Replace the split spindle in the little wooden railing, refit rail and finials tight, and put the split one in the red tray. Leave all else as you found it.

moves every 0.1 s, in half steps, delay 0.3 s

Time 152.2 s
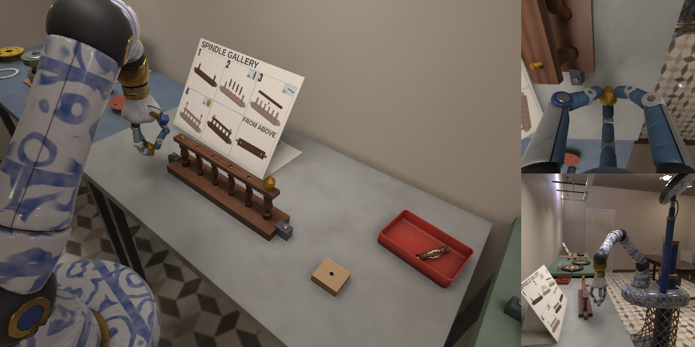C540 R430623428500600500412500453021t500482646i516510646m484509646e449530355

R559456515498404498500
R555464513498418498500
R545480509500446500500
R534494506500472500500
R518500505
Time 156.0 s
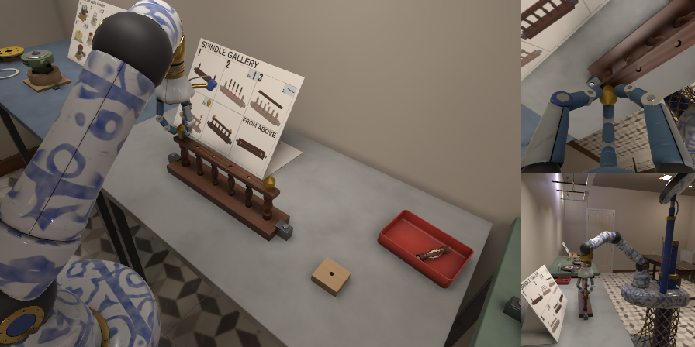C540 R451614433500600500461500408021t500482646i517509646m485509646e460535354

R498500498500622500500
R498500498502620500500
R498500498502620500500
R498500498500620500500
R498500498500622502500
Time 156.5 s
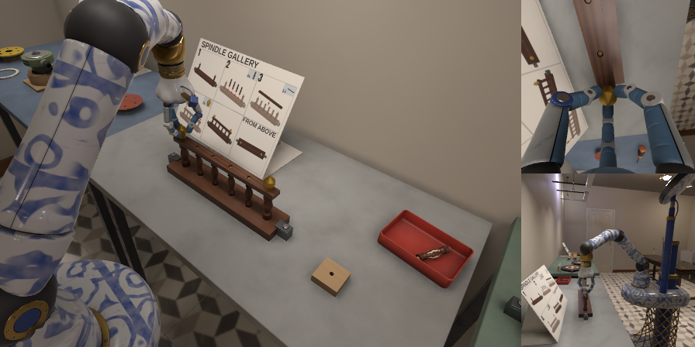C540 R451614433500600500400500496021t500481646i516509646m485508646e453531354

R498500498502620500500
R498500498502622500500
R496500498502622500500
R498500498500622500500t500515492m518489489
R498502498500622502500
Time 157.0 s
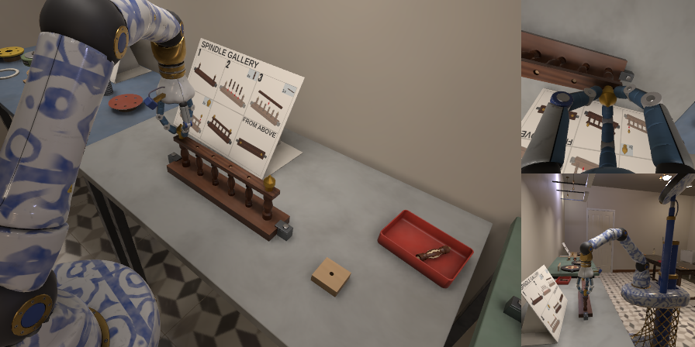C540 R451614433500600500452500588021t500481646i516509646m484508646e446529355

R498502498502620500500
R496500498502622500500
R496500498500622500500
R498500498500620500500
R498500498502620500500
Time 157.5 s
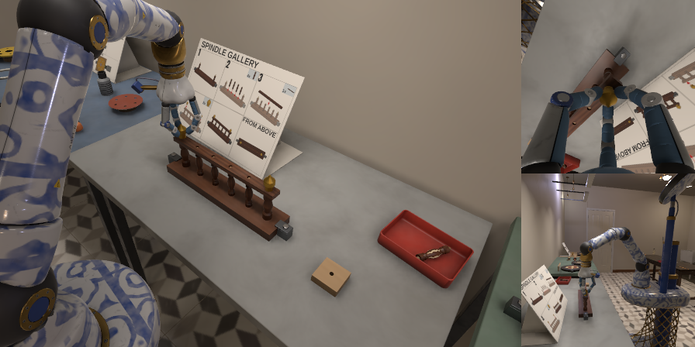C540 R451614433500600500559500581021t500483646i516510646m484509646e440528356

R498502498502622500500
R498502498500620500500
R498500498500620500500
R498500498500620500500
R498502498500622500500
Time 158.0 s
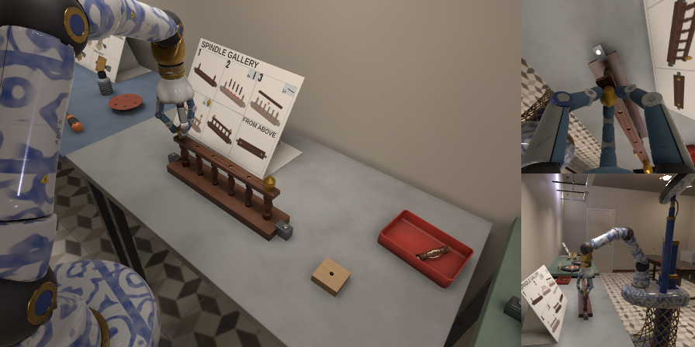C540 R451614433500600500598500482021t500483645i516510646m485510646e433528357

R498502498500622500500t500514493m515487490
R498502496500608498500
R498502496500584498500
R498502498500564500500
R498504496500556500500i481492490m515489491e465514512
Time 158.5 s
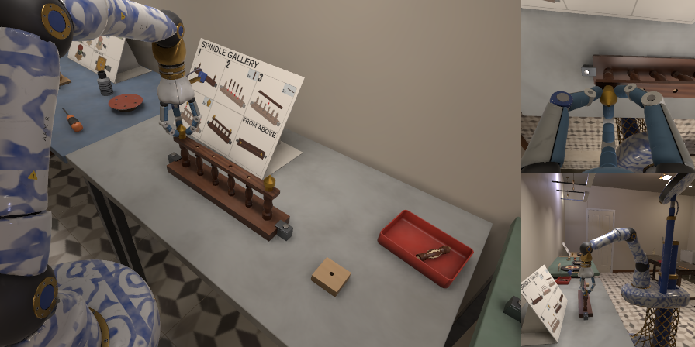C540 R451614433500600500537500407021t500482646i517509646m485509646e427529358

R498504496498552500500t500512495i485494493m511491494e425534524
R498504496498544500500t500504498i495498498m504497498e414548531
R498502498500532500500t500501500i501500500m500501500e427548526
R498502498500516500500t500499500i502501500m499502500
R498502498t500499500i502502500m499502500
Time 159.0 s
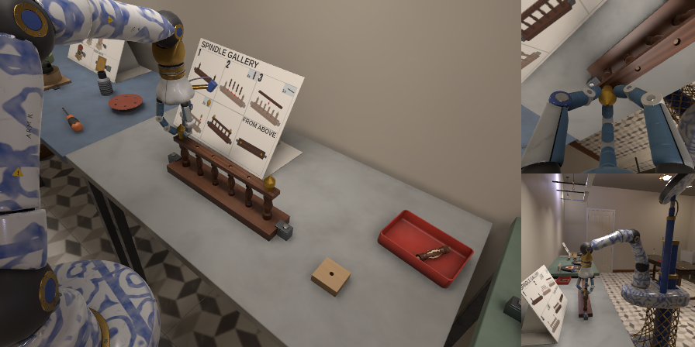C540 R451614433500600500465500406021t500480646i516508646m485508645e417533361

Rt500499499i502502500m498502500
Rt500499499i502502500m497502500
R500500498500492500500t500499499i502501500m498501500
R500500500500450500500e504498498
R500500500498406500500
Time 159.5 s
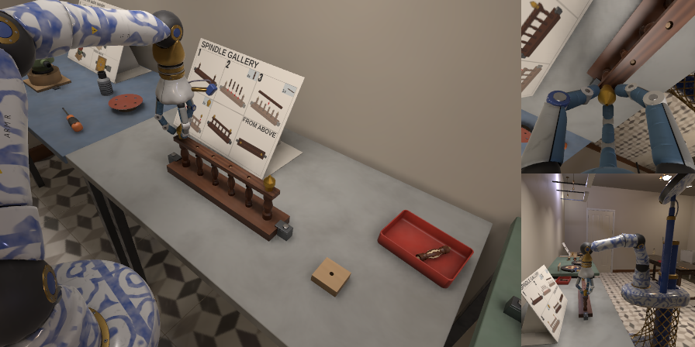C540 R451614433500600501451500413026t500477647i519509646m484510646e408539365

R502500500498384500500
R502498500500380500500i501501500m498501500
R500498500500380502500t500500501m498501501
R500498500500380502500t500499501i500502500m498501501
R500500500500380500500m498501501e520486493
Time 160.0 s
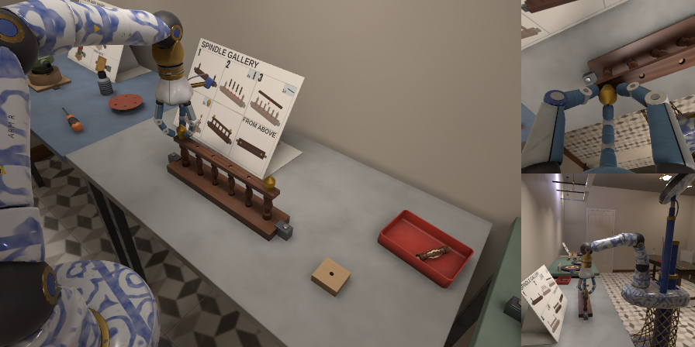C540 R451614433500600500507500400030t500476646i521511646m481511646e411537364

R500500498500380500500i500501500
R500498500498380500500
R502498500498380500500
R500500500500380502500
R500500500500380502500
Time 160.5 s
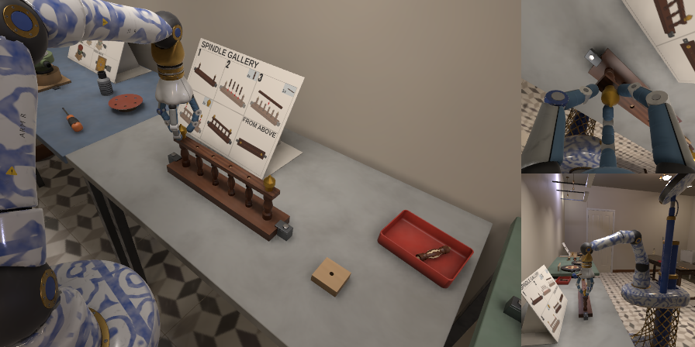C540 R450614433500600500593500464033t500475646i521513646m479512647e417533361

R500498500500378500500e520494495
R500498500498380500500
R500500500498382500500
R502500500498380500500
R500500500498380500500
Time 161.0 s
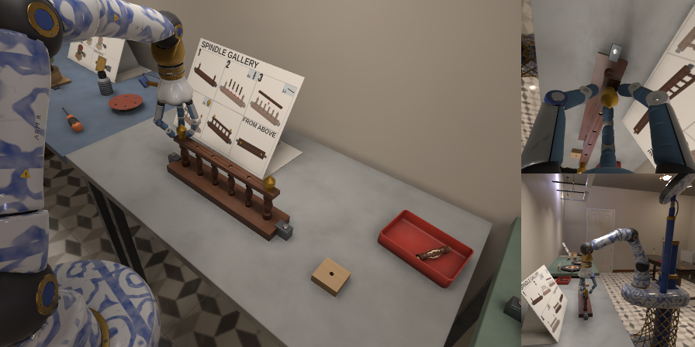C540 R451614433500600501573499569034t500475647i522512646m479512647e424530359

R500498500500380502500
R500500500500380502500
R500500500498380500500
R500500500498382500500e516498499
R500500500500382500500
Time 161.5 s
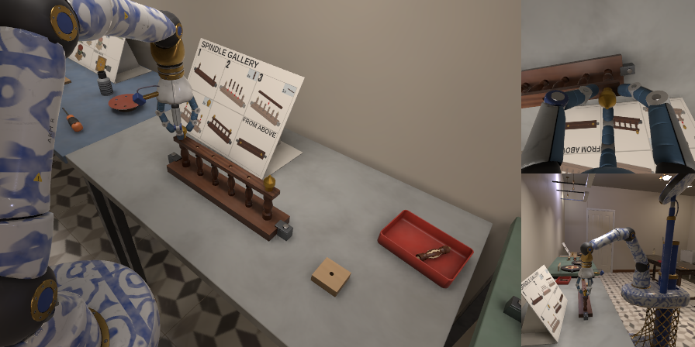C540 R451614433500600500470500596034t500475647i522512646m479512647e431529357

R500500500500378500500
R500498500498380500500
R500498500498380500500
R500500500500380500500
R500500500500380500500
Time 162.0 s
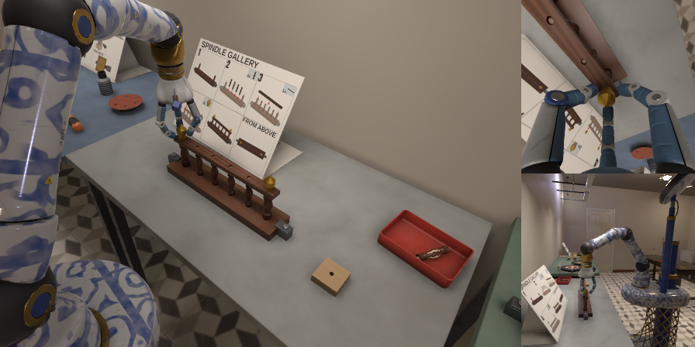C540 R451614433500600500401500515034t500475647i522512646m479512647e437528356

R500500500500386500500
R502500500500408500500
R502500498500432500500
R500500500498444500500
R498500500498444500500m501500500e536512498
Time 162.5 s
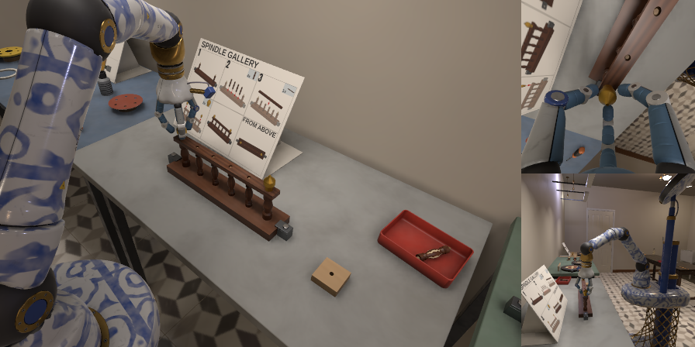C540 R450614433500600500443500418034t500475647i522512646m479512647e444529355

R500500500500452500500t500505500i496498500m505497500e566522494
R502500500500464500500e574530494
R502498500500480500500t500505500i496498500e552524497
R500498502500492500500t500505500i496498500m505497500
R498498500t500500499i496497500m501500500
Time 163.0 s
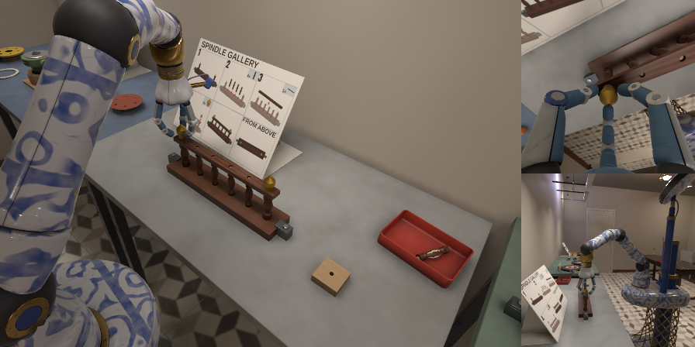C540 R450615433500600500492500400033t500475647i522512646m479512647e453531354

Rt500503498i496497498m505497498
Rt500509496i489493494m511493494
R500500500502532502500t500514494i483490490m517490490
R500500500502580502500t500511496i487492493m513492493
R498498498502610500500
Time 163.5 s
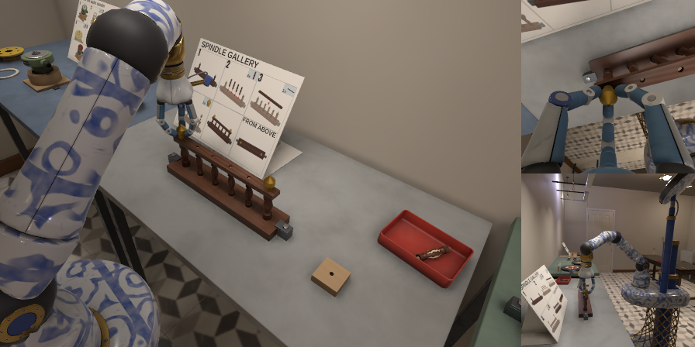C540 R451614433501600500505500400023t500480646i518510647m484509647e460534354

R498498498500620500500t500511495i485492492m514492492
R500500498500620500500t500513494i483491491m516491491
R500500498500620500500t500515493i481491490m517490490
R500500498502622500500
R498500498502620500500
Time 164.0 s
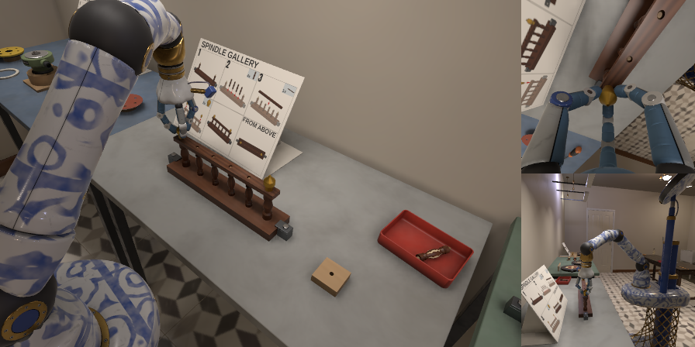C540 R451614433500600500430500429021t500481646i517509646m485508646e455532354

R498498498500620500500
R498500496500620502500
R498500496502620502500
R498500496500618500500
R496500498500620500500i484490490m519491489
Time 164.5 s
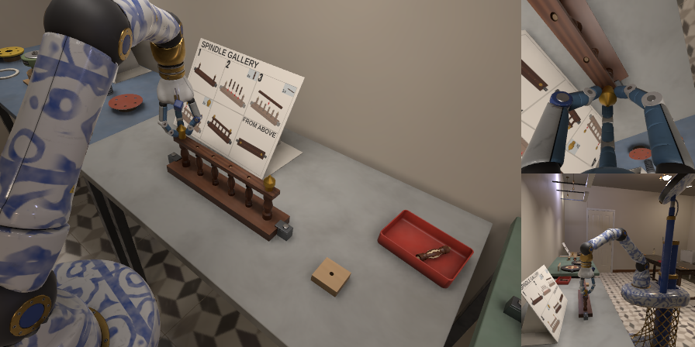C540 R451614433501600500406500533021t500481646i516509646m485508646e448530355

R496500498500620500500
R496500498502620500500
R496500498502620500500
R496500498502620502500
R496500498500620502500
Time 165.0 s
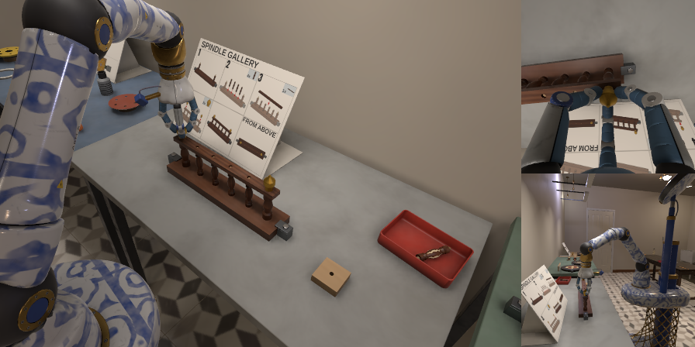C540 R451614433501600500489500599021t500482646i516510646m484509646e442529356

R496500498500620500500
R496500500500620500500t500513494i483488490
R496500500502620500500
R496500500502620500500
R496500498500620500500
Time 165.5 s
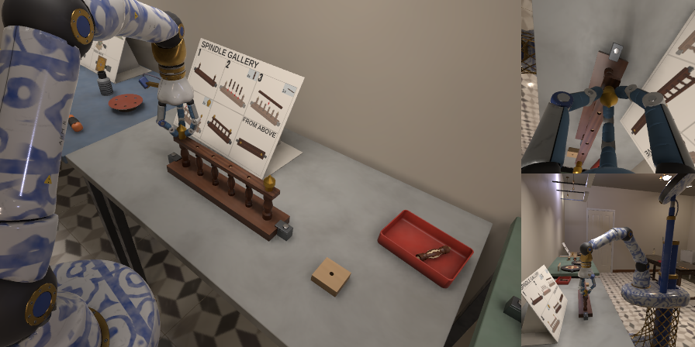C540 R451614433500600500585500553021t500483646i516511646m485510646e436528357

R496500498500620500500
R498500500500622498500
R498500500500620498500
R498500498500620500500i481490489m517488489
R498500498502620500500
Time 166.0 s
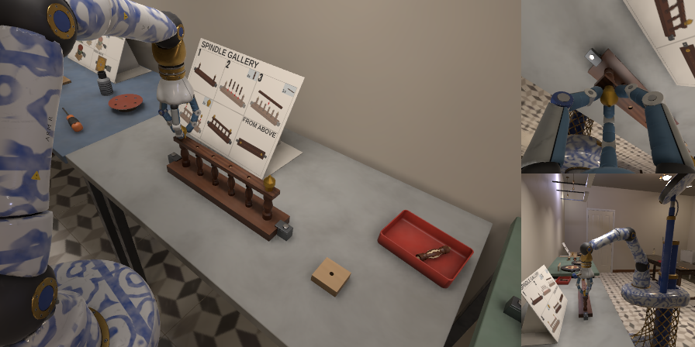C540 R451615433500600500585500447021t500482646i518509646m486510646e429529358

R498500498500604498500
R498500498500578500500i480491489m516489490
R500500498500560500500
R500502496498556500500e469516510
R500504494498552500500t500509496i487495494m510493494e437534522
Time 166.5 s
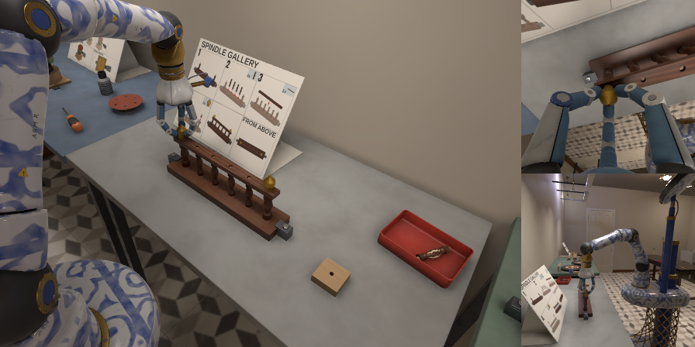C540 R451615433500600500504500400021t500482646i518509646m486509646e423530359

R498502494498540500500t500502499i498499499m502499499e425546526
R498500496498526500500t500500499i501501500m500501500e439544524
R498502498498512500500t500500499i502502500m499502500
Rt500500499i502502500m499502500
Rt500499500i502502500m498502500
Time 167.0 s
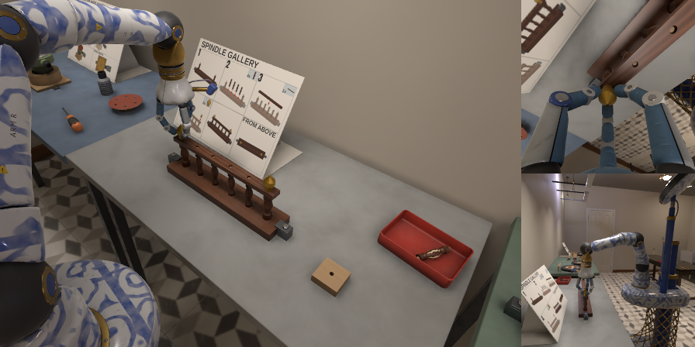C540 R451614433500600500454500411023t500479647i518508646m485508646e412536363

Rt500498500i503502500m497502500
R500500498500480500500t500498500i501501500
R502500498500436500500
R502498500500398500500
R500498500500382500500e520484491
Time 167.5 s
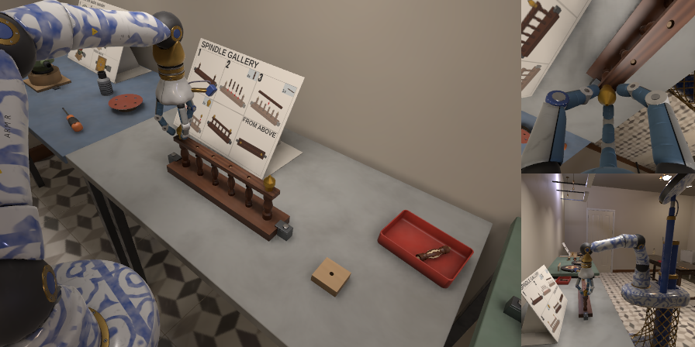C540 R450615433500600500453500412030t500476646i521511646m482511646e408540365

R500498500500380500500m498501500
R500500500500380500500i500501500
R500500500498380502500m498501500
R500498500498380502500m498501500
R500498500500380500500
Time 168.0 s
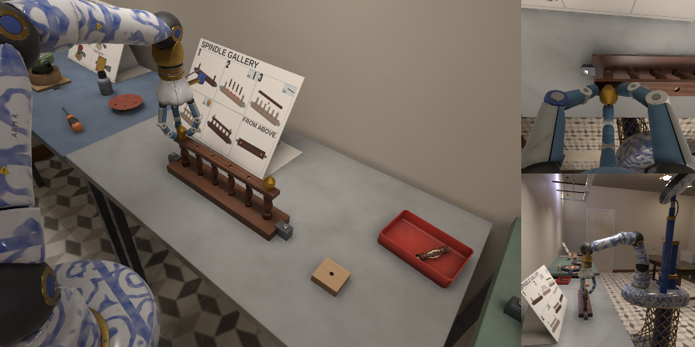C540 R450615433500600500546500411031t500476646i521511646m481512646e413536363

R500498500500380500500e520488493
R500500500500380502500
R500500500498380502500
R502498500498380500500
R500498500500380500500
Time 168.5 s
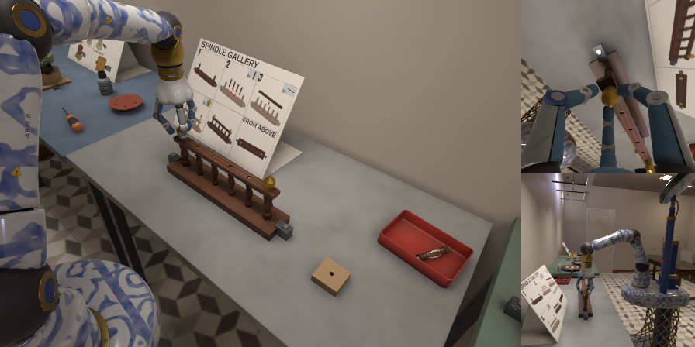C540 R450615433500600500600500503033t500476646i521512646m479513646e419532360

R500500500500380502500
R502500500498380500500e520496495
R502500500498380500500
R500498500498380500500
R500498500500382502500
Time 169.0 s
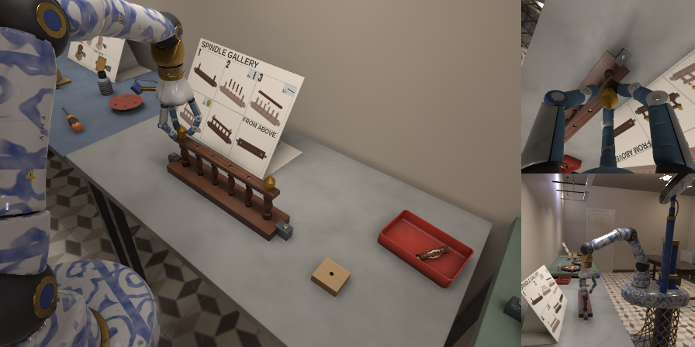C540 R451615433500600500540500592033t500476646i521512646m478513646e427529358

R500500500500380502500
R500500500498380500500
R500500500498380500500e518500497
R500500500500380500500
R500500500500380500500
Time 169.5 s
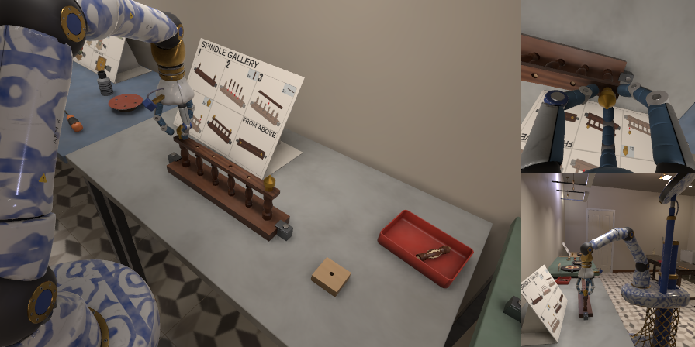C540 R451615433500600500435500576033t500476646i521512646m478513646e433528357

R500498500498380500500
R500500500498380500500
R500500500500380500500
R500500500500380500500
R500500500500390500500
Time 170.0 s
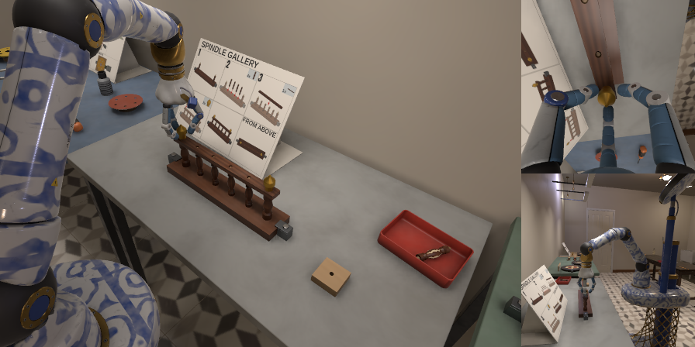C540 R451615433500600500401500486034t500476646i521512646m478513646e439528356

R500500500500416500500e510502497
R500498500500436500500
R500498500498444500500
R502502498498448500500t500501500i499500500m501499500e554516497
R500502498500456500500t500504500i497498500m503498500e580526493
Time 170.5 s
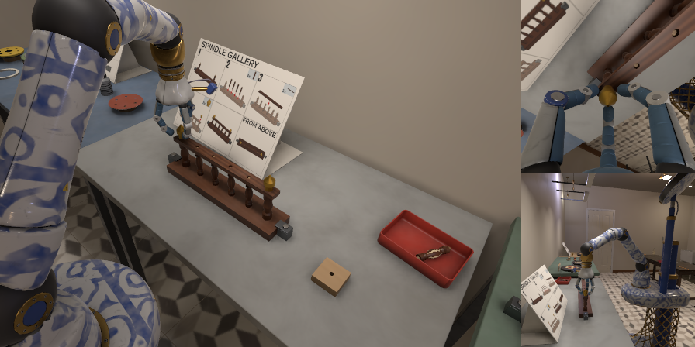C540 R451615433500600500459500409034t500476646i521512646m478513646e445529355

R504498502502468500500e574530494
R500496502500482500500t500504500i497498500m503498500
Rt500504500i497498500m503498500
Rt500504500i497498500m503498500
Rt500499500i501501500m503498500
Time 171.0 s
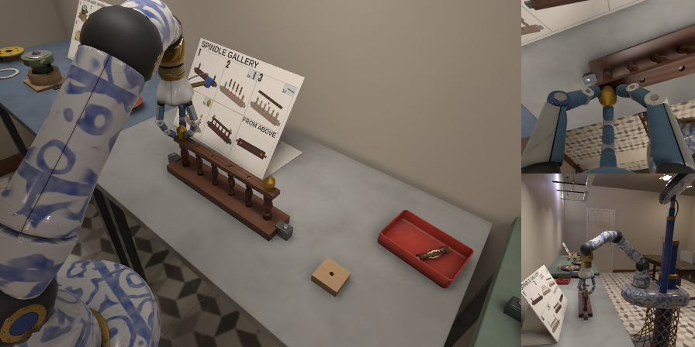C540 R451615433501600500504500400028t500479646i519511646m481511646e458534354

Ri501501500m501499500
Rt500506497i493496497m506497497
Rt500512496i486492494m511493494
R498500498t500511496i487493494
R498500498t500511496i487493494m512493494
Rt500512495i486492493
Rt500513494i484491492m514492492
Rt500514493i482490490m515491491
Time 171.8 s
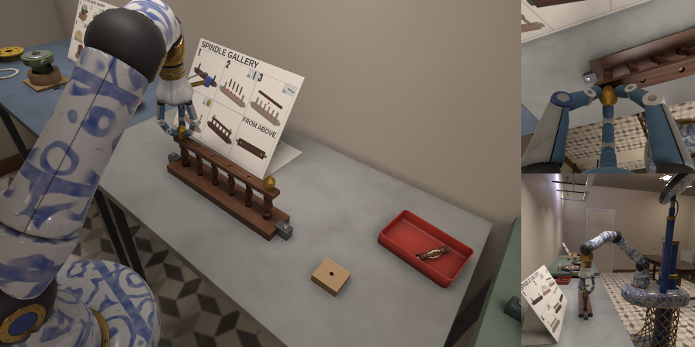C540 R451615433500600500505500400022t500481646i517510646m485509646e459534354

R498500498500522500500t500515493i481490490m516490491
R498500498502570502500
R498500498502606502500
R498500498500620500500
R498500498500622500500
R498500498500622500500
R498500498500622500500
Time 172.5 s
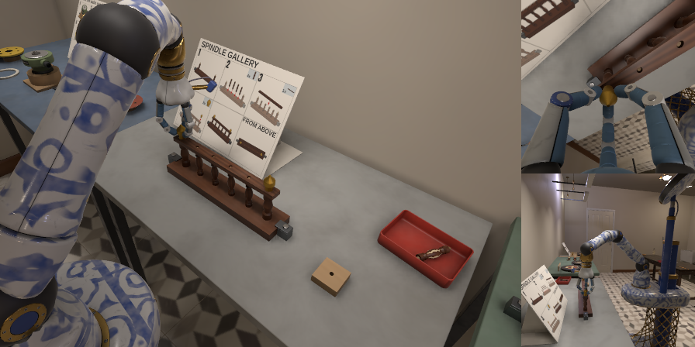C540 R451615433500600501462501408021t500481646i517509646m485509645e456533354

R498500498502622500500
R498500496502620500500
R496502496500620502500
R496502498500622502500
R496500498500622500500i484491491m518492490
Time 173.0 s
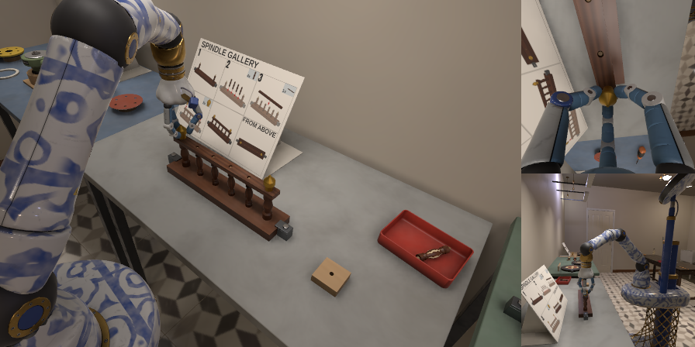C540 R451615433501600500400501495021t500481646i516509646m485508646e449530355

R496502496500622500500
R496502496502622500500
R496502498502620500500
R496502498500622500500i485489491
R496502498500622502500
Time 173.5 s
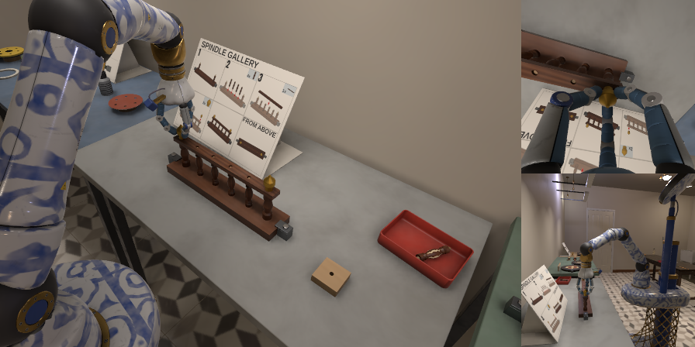C540 R451615433500600500452500588021t500482646i515510646m483508646e443529355

R496502498502622500500
R496502498502622500500
R496502498500622500500i484487490
R496502498500622500500
R496502498502620500500
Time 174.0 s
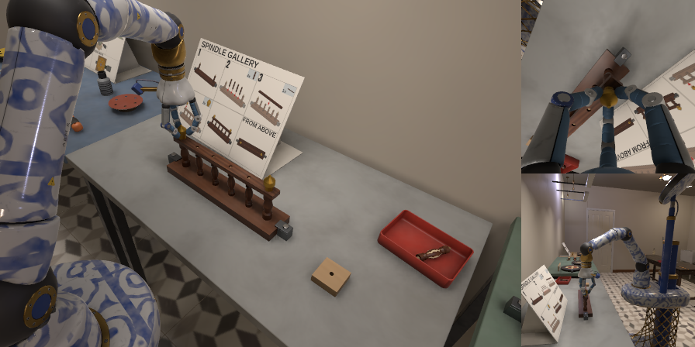C540 R451615433500600500558500581021t500483646i516511646m484510646e436528356

R498502498502620500500
R498502498500622500500
R498502498500622500500i481489490
R498502498500622500500
R498502498500622500500i479491490m514488491
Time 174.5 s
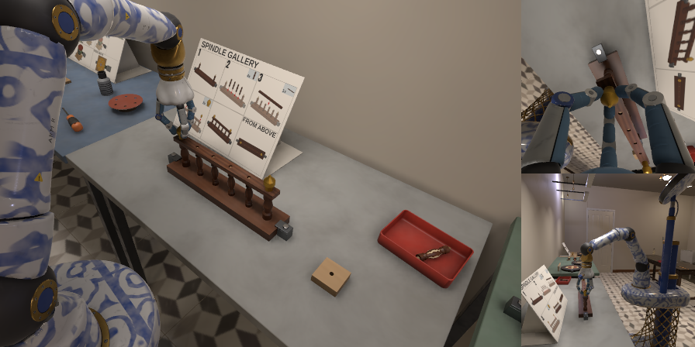C540 R451615433500600501599500483021t500483646i518510646m486511646e430529357

R498502498500622500500
R498502496500610500500
R498502496500586500500
R498502496500566500500i479493490
R498504496500558500500e476508507
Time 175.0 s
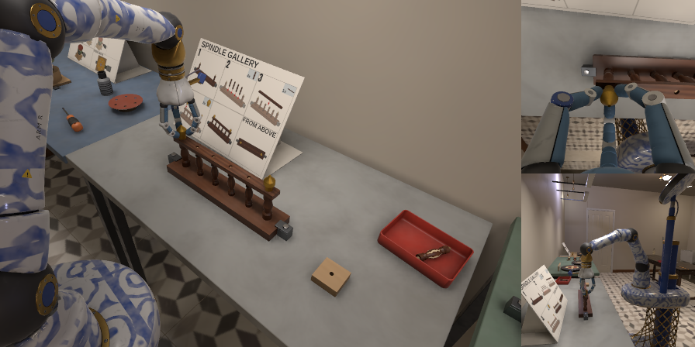C540 R451615433500600500538500408021t500482646i518509646m487510645e424530359

R498504494498554500500t500511495i485495493m510493494e445528519
R498504494498544500500t500503499i496498499m503498499e427544526
R496504496498532500500t500501500i501500500m500502500e435546524
Rt500500499i502501500
R498502498500506500500t500500499i502502500m499502500
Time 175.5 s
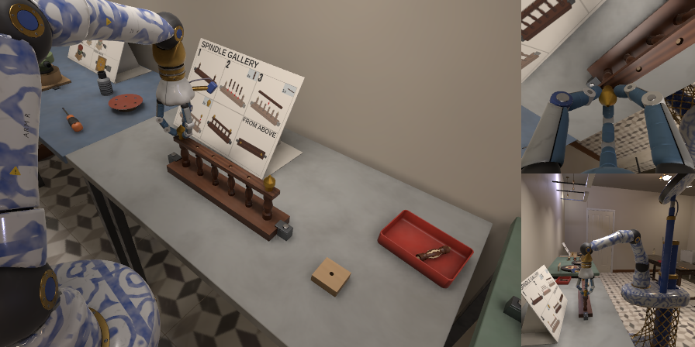C540 R451615433500600501464500407021t500480647i517508646m485508645e416533362

R500500498500502500500t500500499i502502500m498502500
Rt500499499i503502500m497502500
R500500498498488500500i502501500e496504502
R500500498500446500500m498501500
R500500500500402500500
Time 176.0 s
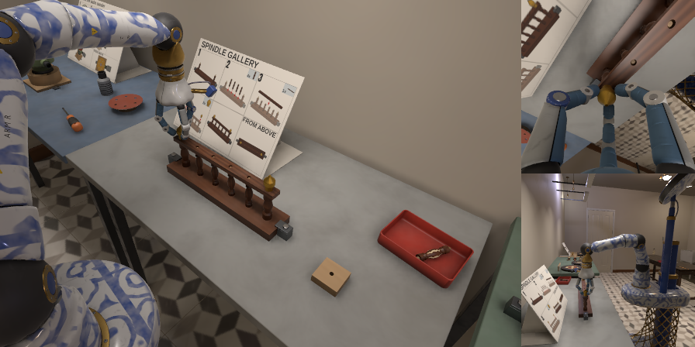C540 R450615433500600501451501413027t500477647i520509646m485510645e408539364

R502498500500382500500
R500498500498380500500
R500498500498380500500i500501500m498500500
R500500500500380502500t500499501m498501501e522488493
R500500500500382502500i500501501
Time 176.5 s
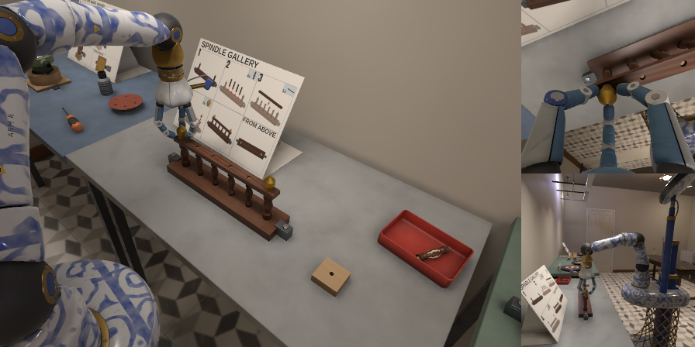C540 R450615433500600500499500400031t500476646i522510646m482512645e411536363

R500500500500380500500i500501500
R500498500500380500500m499500500
R500498500498380500500
R500498500498380500500
R502500500498380502500
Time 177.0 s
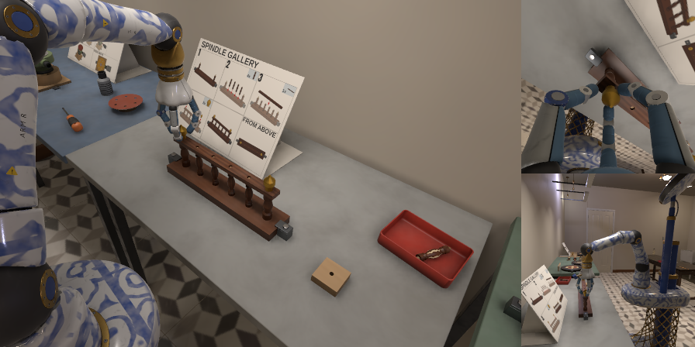C540 R450615433500600500594500466033t500475647i522512647m480513646e417533361

R502500500498380502500m499500500
R500500500500380500500e520494495
R500498500500380500500
R500498500498380500500
R500500500498380500500
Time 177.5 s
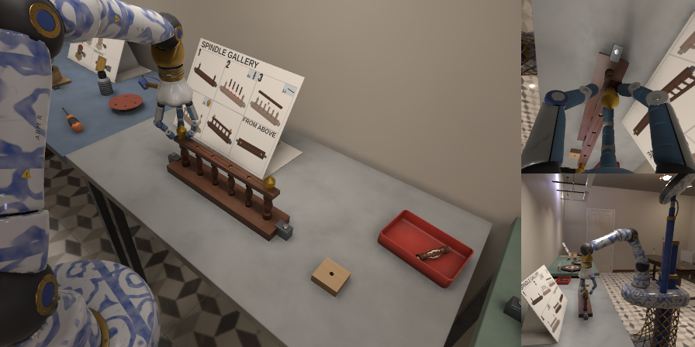C540 R450615433500600500572500570034t500475647i522512646m479512646e425530359

R500500500498382502500
R500500500498380502500
R500500500500380500500
R500498500500380500500e516498495
R500498500498380500500
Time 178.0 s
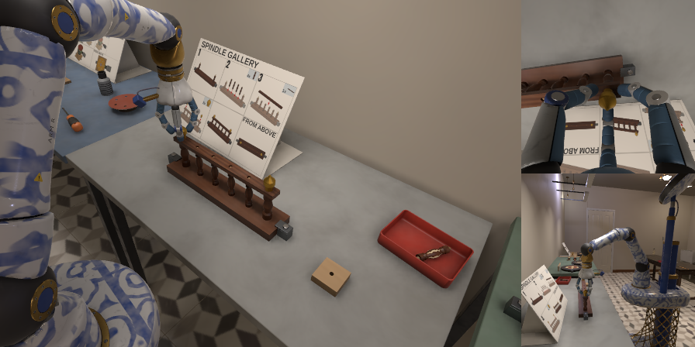C540 R450615433500600500468500595034t500475647i522512646m479512646e431529357

R500500500498380500500
R502500500500380500500
R500500500500380500500
R500500500498380500500
R500500500498380500500
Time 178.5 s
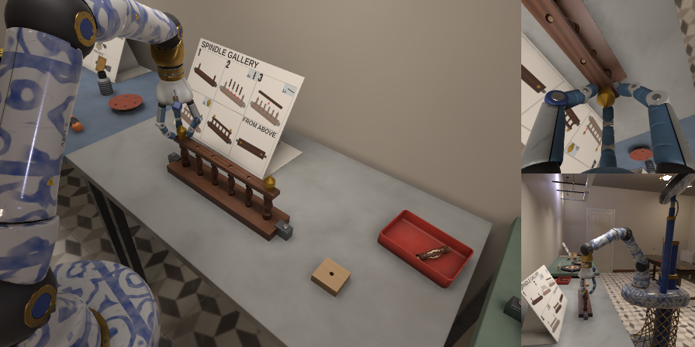C540 R450615433500600500401500513034t500475647i522512646m479512646e437529356

R500500500500388500500
R500498500500412500500
R500498500500432500500
R500500500500444500500
R500502498498446500500t500502499i499500500e538510498
